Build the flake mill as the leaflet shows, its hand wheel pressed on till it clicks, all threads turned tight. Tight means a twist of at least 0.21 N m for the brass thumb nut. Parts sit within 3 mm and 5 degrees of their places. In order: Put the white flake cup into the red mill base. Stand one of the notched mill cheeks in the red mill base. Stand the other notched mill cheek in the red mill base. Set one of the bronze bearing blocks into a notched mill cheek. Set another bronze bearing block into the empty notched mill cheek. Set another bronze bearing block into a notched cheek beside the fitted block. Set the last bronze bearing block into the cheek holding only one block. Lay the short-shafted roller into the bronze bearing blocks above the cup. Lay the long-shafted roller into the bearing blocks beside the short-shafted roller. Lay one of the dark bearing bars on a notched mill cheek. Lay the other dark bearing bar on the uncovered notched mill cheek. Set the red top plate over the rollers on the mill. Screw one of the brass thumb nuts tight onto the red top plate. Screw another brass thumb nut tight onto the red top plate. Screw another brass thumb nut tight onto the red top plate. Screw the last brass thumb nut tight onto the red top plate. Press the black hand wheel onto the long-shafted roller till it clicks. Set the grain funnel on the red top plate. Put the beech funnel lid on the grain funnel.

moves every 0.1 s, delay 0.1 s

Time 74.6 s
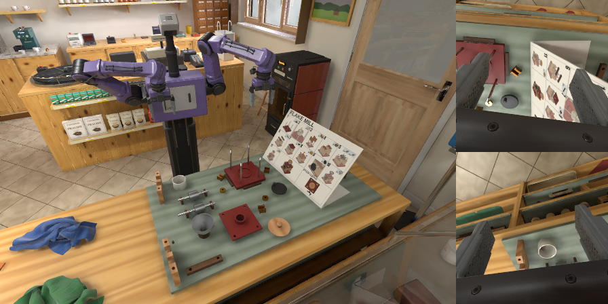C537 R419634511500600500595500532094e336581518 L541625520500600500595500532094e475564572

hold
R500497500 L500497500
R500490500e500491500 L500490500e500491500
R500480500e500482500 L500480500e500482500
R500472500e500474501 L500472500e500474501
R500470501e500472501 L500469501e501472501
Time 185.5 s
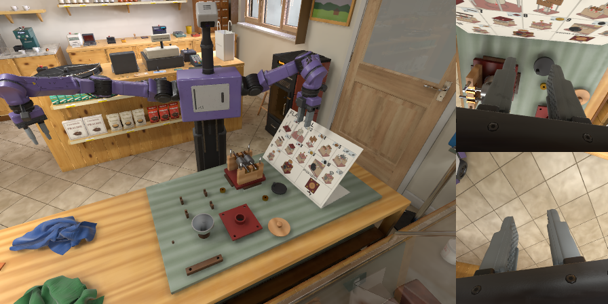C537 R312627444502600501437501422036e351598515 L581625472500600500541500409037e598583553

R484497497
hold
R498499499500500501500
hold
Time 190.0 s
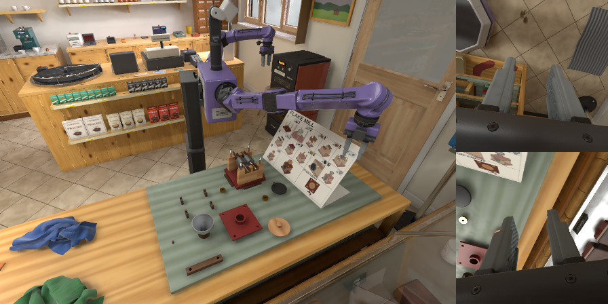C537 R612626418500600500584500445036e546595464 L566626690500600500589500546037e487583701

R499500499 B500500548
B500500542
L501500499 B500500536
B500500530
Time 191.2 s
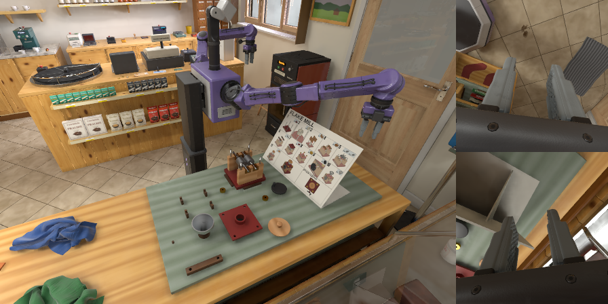C537 R637627447499600499593501464036e564595482 L538626705499600500577501563037e455583700

B452500500
B460500500
B476500500
B492500497
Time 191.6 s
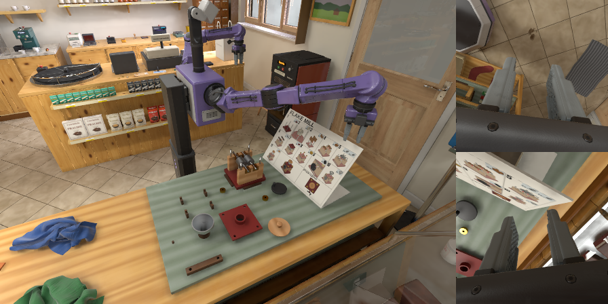C537 R617625437501600500593499463036e548595474 L518624696501600500577499563037e438583692

B501500490
L505503503 B502500479
R499500499 L500500499 B501500467
R495499495 B500500455
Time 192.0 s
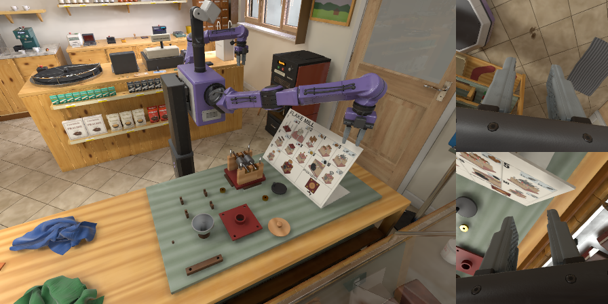C537 R615626433499600499592500460036e544595471 L526626695500600500580500560037e440583692

B499500445
R499501497 L501499499500501500500 B499500437
L503501500 B500500431
R500500500 B500500425
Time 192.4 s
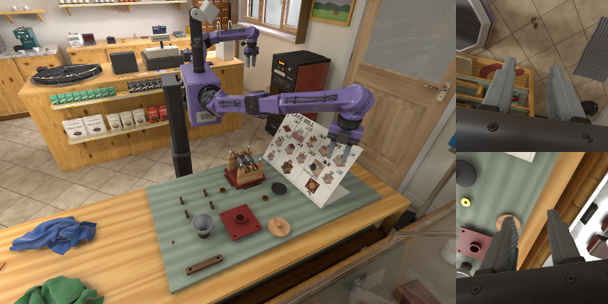C537 R590626407500600500584500446036e529595458 L544625680500600500589500547037e459583691

B500500421
L499499499 B500500417
B500500416
R499500500 B500500416
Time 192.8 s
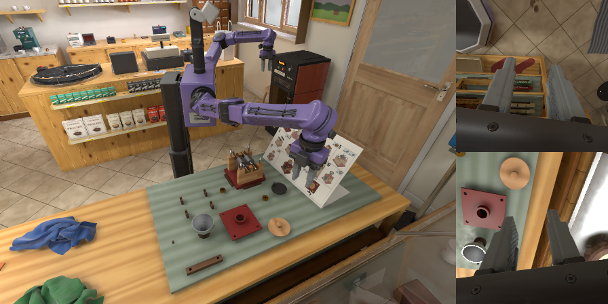C537 R551626379500600500570500428036e503595442 L568625655500600500597500525037e487583686

B500500419
B500500423
B500500429
B500500436
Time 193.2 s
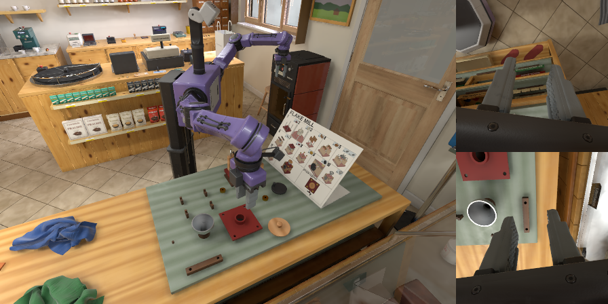C537 R506626361500600500552500414036e473595433 L586626625500600500600500502037e514583674

B500500444
R501499501 L500500501 B500500453
R502499501 L500500502 B500500463
B500500474
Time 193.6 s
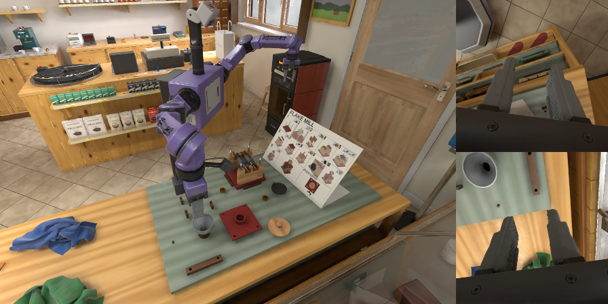C537 R474626354500600500538500407036e451595431 L594625604500600500599500487037e532583662

R502499501 B500500486
R503499501 L500500502
hold
hold
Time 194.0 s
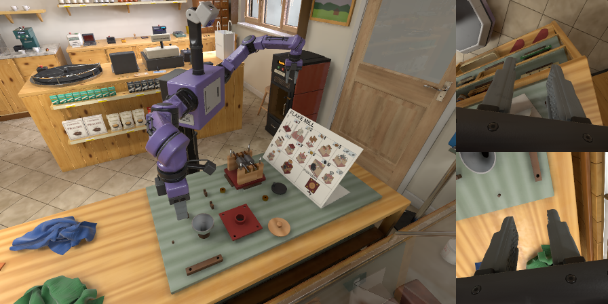C537 R467626354500600500534500406036e444595431 L595625599500600500599500483037e536583657

hold
hold
hold
R508511500
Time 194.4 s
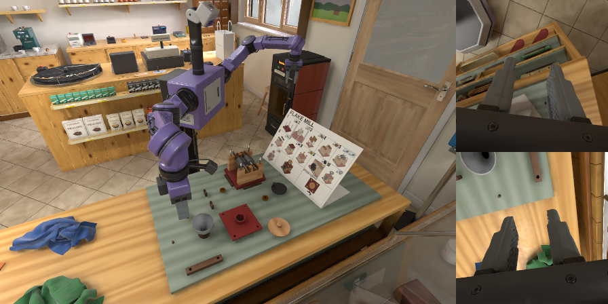C537 R467626354500600500534500406036e445595431 L595625599500600500599500483037e536583658

R516524501
R520543501500499500500
R518558501
R513568500
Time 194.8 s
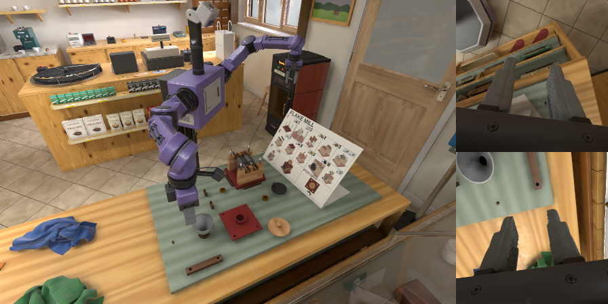C537 R472634354499600500535500406036e443597430 L595625599500600500599500483037e536583658

R509572500500499499500
R506572500500498499500
R504572501
R503573501
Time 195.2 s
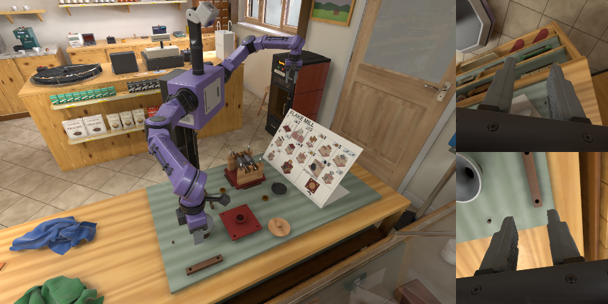C537 R475658354499600500537500407036e437607428 L595625599500600500599500483037e536583658

R502571501500499499500
R501563500
R500551500500499499500
R500532500
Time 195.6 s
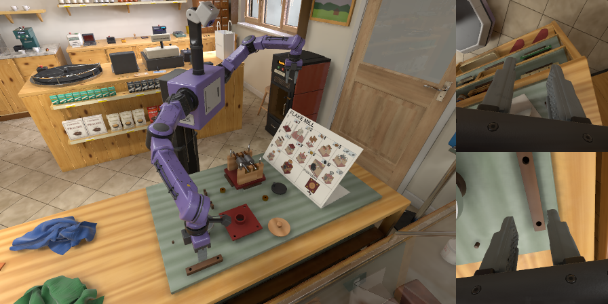C537 R476678354499600500538500407036e437613428 L595625599500600500599500483037e536583658

R499516500
hold
hold
hold
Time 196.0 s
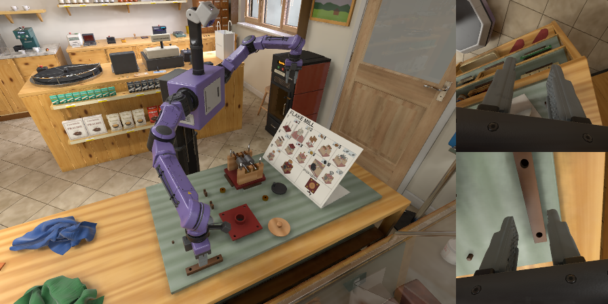C537 R476686354500600500538500408036e438616428 L595625599500600500599500483037e536583658

hold
R504512500500499500500
R507524500
R508533501
R505534500
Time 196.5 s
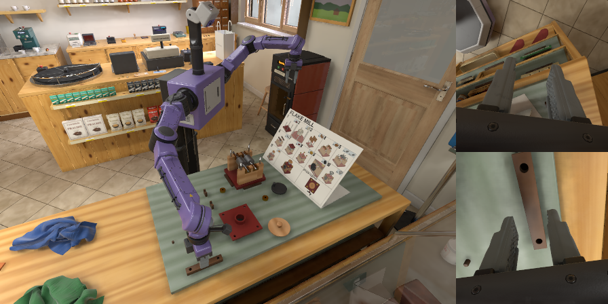C537 R477690354500600500539500408036e440617427 L595625599500600500599500483037e536583658

R502525500
R500515500
hold
hold
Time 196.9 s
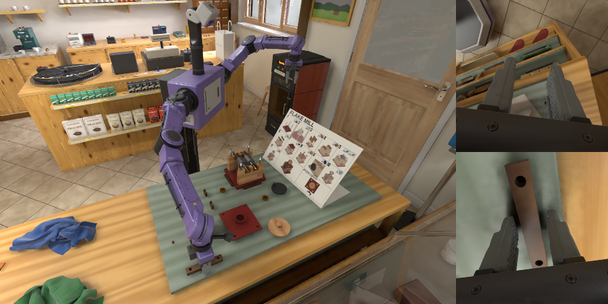C537 R478698354500600500539500408036e444621428 L595625599500600500599500483037e536583658

hold
R500500500500500500464
hold
hold
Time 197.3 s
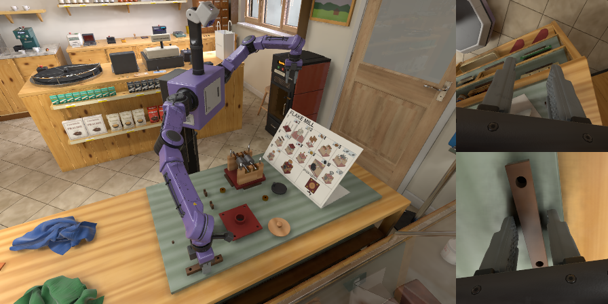C537 R478699354500600500539500408021e444621428 L595625599500600500599500483037e536583658

hold
R500497500
R500487501
R501473503
R505459512
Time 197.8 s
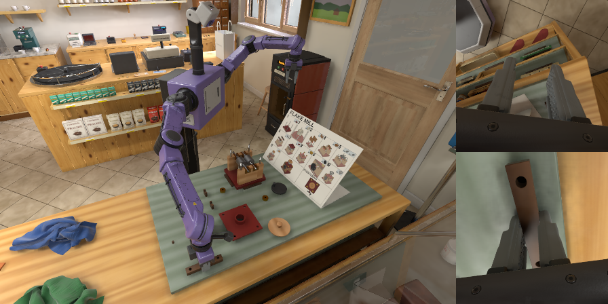C537 R478698354500600500539500408019e444621428 L595625599500600500599500483037e536583658

R510450523500499500500
R515450536
R519455546
R523463553
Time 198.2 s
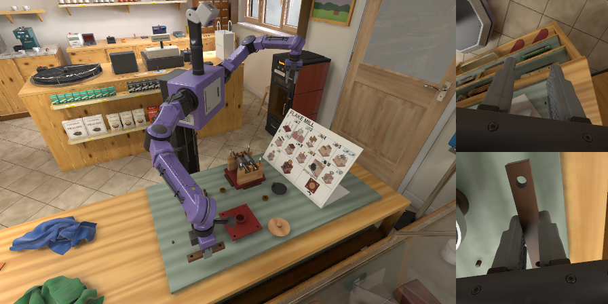C537 R481683360500600500539500408019e433615428 L595625599500600500599500483037e536583658

R525469557
R527474560
R527478561
R527481562
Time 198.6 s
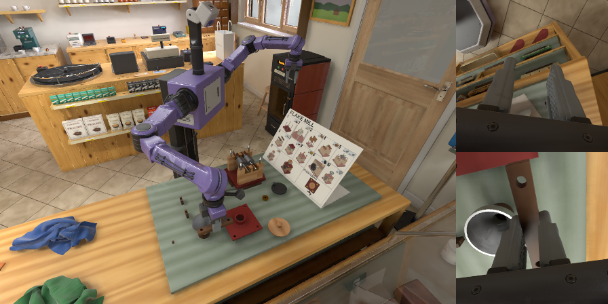C537 R489672377500600499540499408019e423615430 L595625599500600500599500483037e536583658

R527483563
R528484563
R528485563501499500500
R528485563
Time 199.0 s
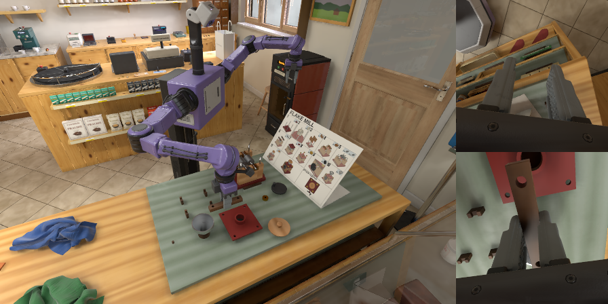C537 R498666397500600499539499408019e420616430 L595625599500600500599500483037e536583658

R528486564
R528485564
R527485564
R527485563e526488496
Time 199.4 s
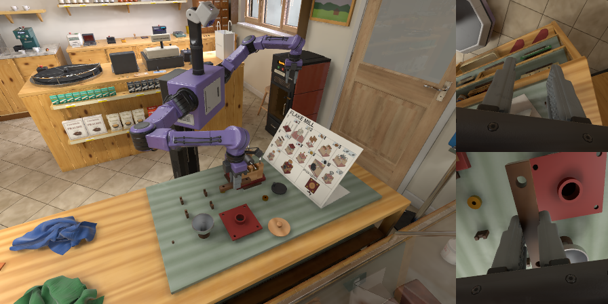C537 R507661418500600499540499408019e424613430 L595625599500600500599500483037e536583658

R527486563e530486497
R528487564e535485498
R528489563501499500500
R527498561
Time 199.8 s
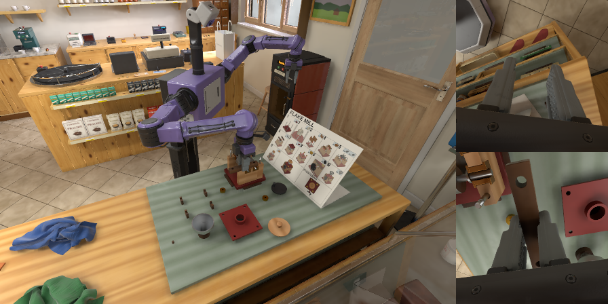C537 R516656438500600499540499408019e433608428 L595625599500600500599500483037e536583658

R524508555
R517518539
R509521521
R503517508
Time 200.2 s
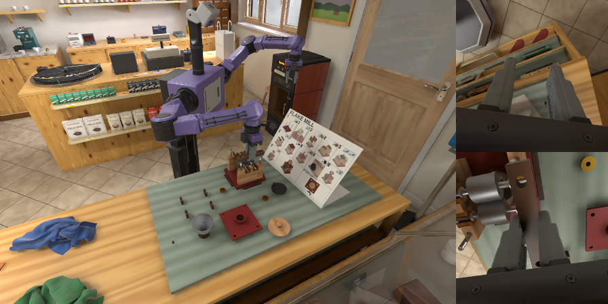C537 R524657456500600499541499409019e445604429 L595625599500600500599500483037e536583658

hold
hold
R500501500
hold
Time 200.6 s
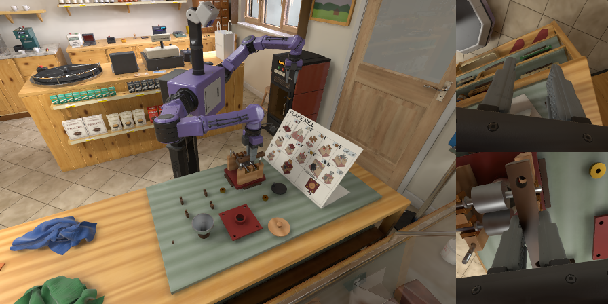C537 R525661457500600500541500409019e446605429 L595625599500600500599500483037e536583658

hold
hold
R499502499
R499504499
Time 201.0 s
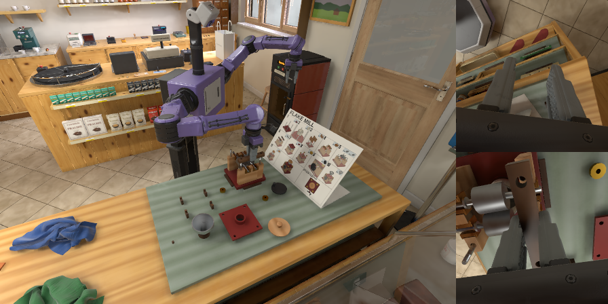C537 R525661457500600500541500409019e446605429 L595625599500600500599500483037e536583658

R500507500501500499500
R500510500
R500514500
R500517500
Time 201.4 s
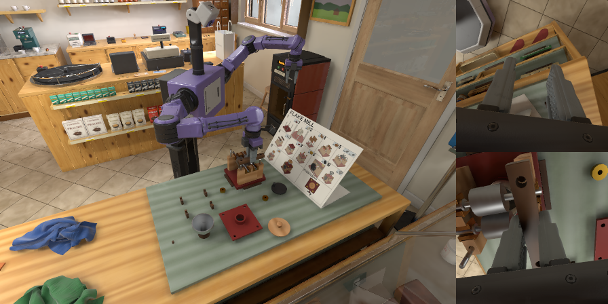C537 R525664457501600501541500409019e446606429 L595625599500600500599500483037e536583658

R500514500
hold
hold
hold
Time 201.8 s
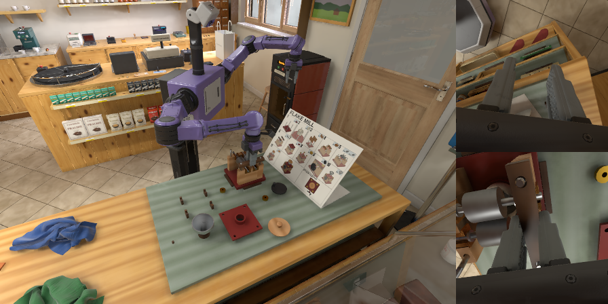C537 R525668457501600501541500409019e446607428 L595625599500600500599500483037e536583658

hold
R499508500 L507508498500494500500
R499515500 L515518496500487500500
R500516500 L526530493500477500500
R501511500 L533537491500470500500
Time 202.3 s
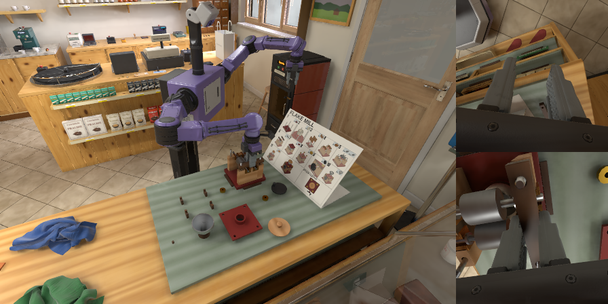C537 R525671457501600501541500409019e446608428 L598628598500600500600500491037e537583657

L536540490500464500500
R500502500500500500511 L536540491500462500500
L535540491500461499500e521504472
R499499500 L535540491500461499500e522507470
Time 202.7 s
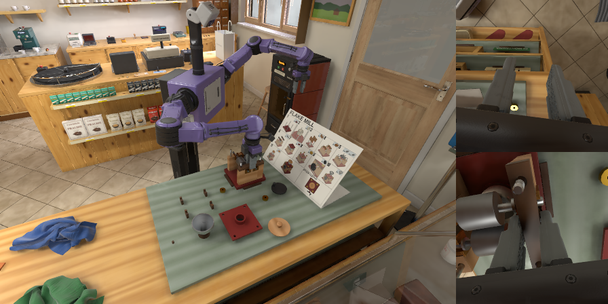C537 R525673457501600501541500409030e446608428 L609641595499600500595501530037e543583649

R499488500 L536541490500461499500e523511468
R500475499 L537541490500462499500e523513465
R500459496 L533537491500468499500e520514467
R500448491 L527530493500475499500e516514472
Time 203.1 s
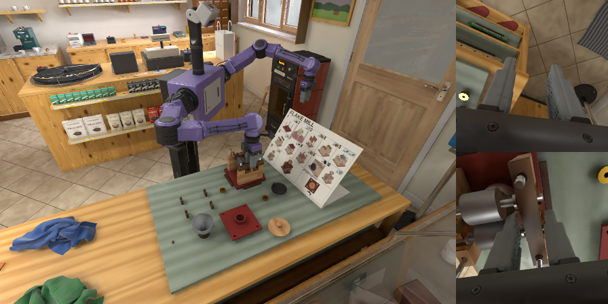C537 R525668457501600501541500409030e446607428 L621655592499600500574501567037e550585638

R499442483499500501500 L517518495500485499500e509510483
R499440476
R498442469 L502502499
R498445465
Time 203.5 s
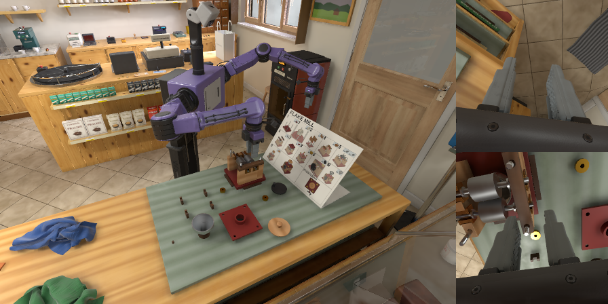C537 R525650451501600500541500409030e444602429 L626661590500600500561500579037e554589631

R498447462
R499450462 L500500500
R499456466
R499466473
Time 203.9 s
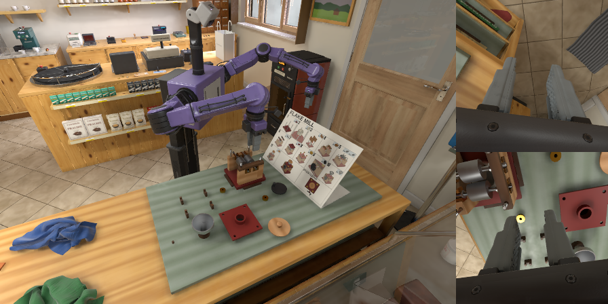C537 R524632439501600500541500409030e442597430 L626661590500600500561500579037e554589631

R499478483
hold
hold
hold
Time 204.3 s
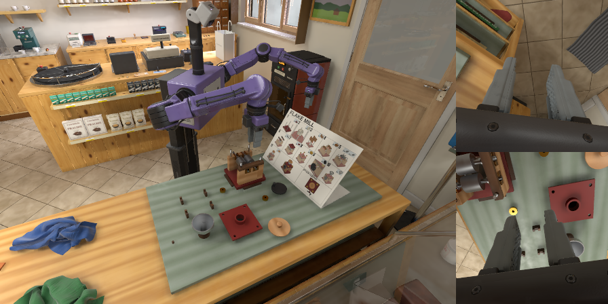C537 R524625434500600500541500409030e443593432 L626661590500600500561500579037e554589631

hold
hold
hold
R500501501
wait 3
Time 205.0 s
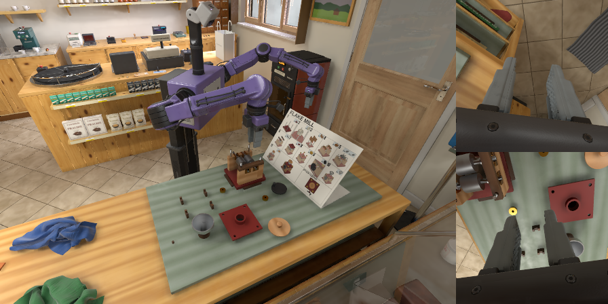C537 R524626434500600500541500409030e443593432 L626661590500600500561500579037e554589631

B500500499
B500500492
B500500478
L500500499 B500500462
R498500498 L499499497 B500500447
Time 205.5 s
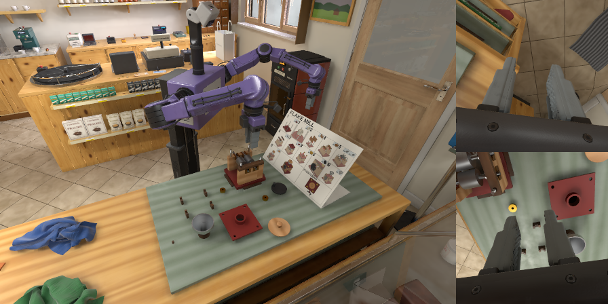C537 R519625432500600500538500407030e440593432 L627661584500600500564500577037e556589628

R498500497 L499499496 B500500437
R498500498 B500500429
B500500425
L500500500 B500500424
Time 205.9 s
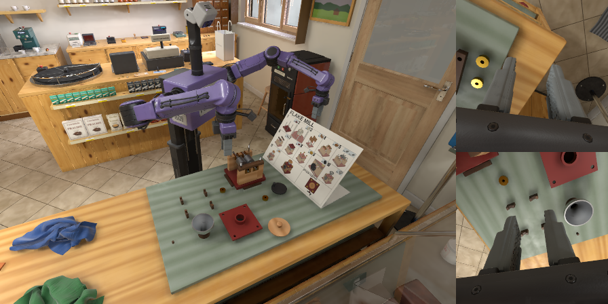C537 R493626420500600500520500402030e418593435 L628661550500600500577500564037e565589609

B500500428
B500500435
B500500446
B500500459
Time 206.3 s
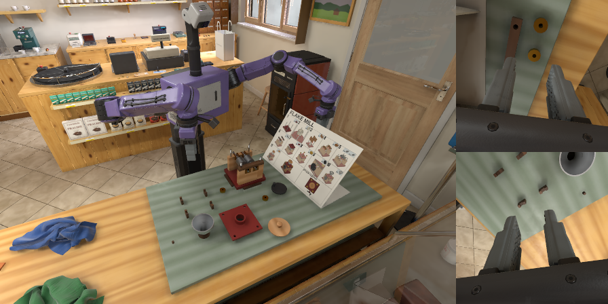C537 R464626414500600500500500400030e392593444 L621661515500600500588500547037e572589584

L501500502 B500500474
R502499501
R503499501 L502500503
hold
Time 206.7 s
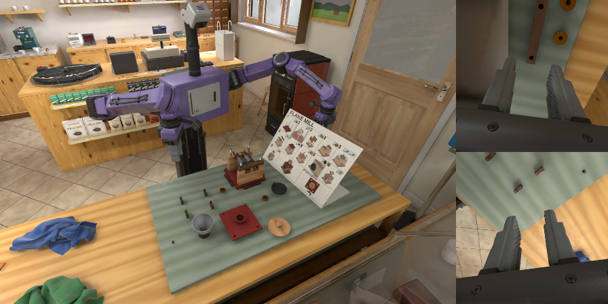C537 R454626414500600500494500400030e382593450 L618661504500600500591500542037e573589573

hold
hold
hold
L500513502
